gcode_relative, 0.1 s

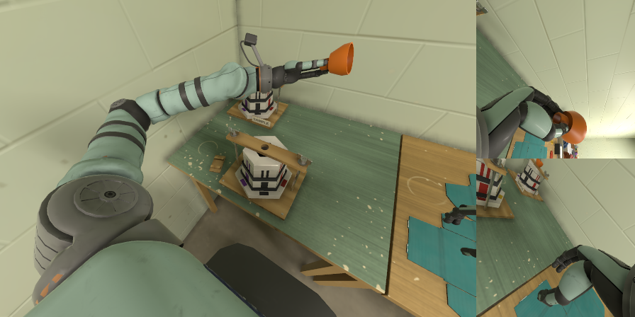R 420 -259 192, 0 0 -100, 94 34 0, 45, tips 13 11 104, 17 68 105, 4 68 105. L 540 107 405, 0 -92 39, -87 19 45, 15, tips 12 -25 104, 17 -52 105, 4 -52 105. Base. Head 34 46. Camera 131 45 568, 47 39 -79, 55 -83 -8

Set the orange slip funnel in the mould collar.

T1 G91 G1 X0.0 Y0.0 Z0.0 A0.0 B0.0 C0.0 S44.9
T2 G91 G1 X-0.1 Y-2.0 Z0.7 A-0.2 B0.3 C-0.1 S0.5
